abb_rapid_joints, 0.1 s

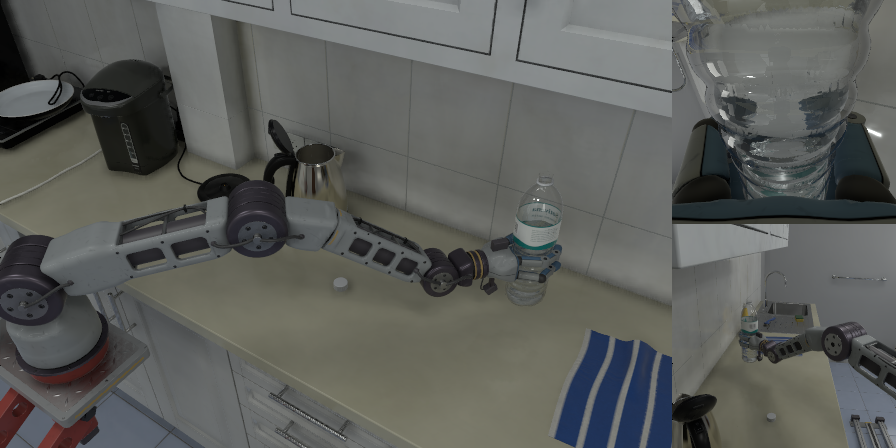R joints 50 73 52 -11 -34 -81, 944 -743 158, 73 -68 0, 68 73 0, 26, tips 19 -25 144, 18 17 143, -18 17 143, -18 -16 143. Torso joints 429. Camera -63 -924 983, 64 46 -62, 56 -83 -4
MoveAbsJ [49.5,72.6,51.5,-11.2,-34.3,-81.0], vmax, fine, tool0;
g_MoveTo 25.9;
Set_thumb [18.6,-24.6,143.8];
Set_index [18.4,17.3,143.4];
Set_middle [-18.4,17.2,142.9];
Set_ring [-18.4,-15.5,143.1];
Set_torso [428.9];

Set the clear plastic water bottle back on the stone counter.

MoveAbsJ [49.8,75.2,48.0,-10.1,-32.8,-81.7], vmax, fine, tool0;
g_MoveTo 10.9;
Set_thumb [18.5,-4.7,137.3];
Set_index [18.4,-12.5,129.4];
Set_middle [-18.4,-12.3,129.9];
Set_ring [-18.4,10.8,131.0];
